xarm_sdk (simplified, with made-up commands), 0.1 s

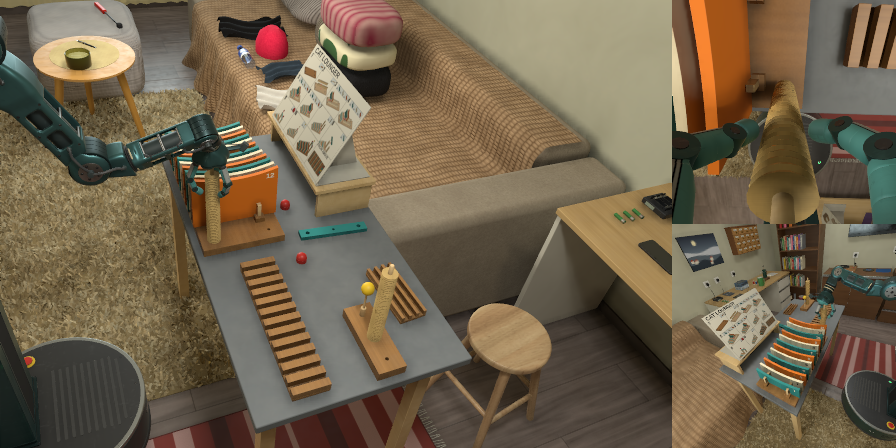R 527 52 987, 0 1 -100, -47 -88 -1, 48, tips 0 -32 153, 28 16 152, -28 16 152. Base. Camera 237 -1200 2014, 36 66 -66, 91 -39 11
arm.set_servo_cartesian([526.6, 52.4, 987.4, -179.5, 0.0, -28.0])
arm.set_gripper_position(274)
arm.move_thumb(0.0, -32.2, 152.6)
arm.move_index(27.6, 15.9, 152.5)
arm.move_middle(-28.0, 16.2, 152.2)
base.move(0.0, 0.0, 0.0)

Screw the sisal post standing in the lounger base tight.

arm.set_servo_cartesian([526.7, 52.8, 987.3, -179.6, 0.0, -1.4])
arm.set_gripper_position(222)
arm.move_thumb(0.0, -26.9, 152.6)
arm.move_index(23.5, 13.9, 152.4)
arm.move_middle(-24.0, 14.2, 152.2)
base.move(0.2, 0.0, 0.0)
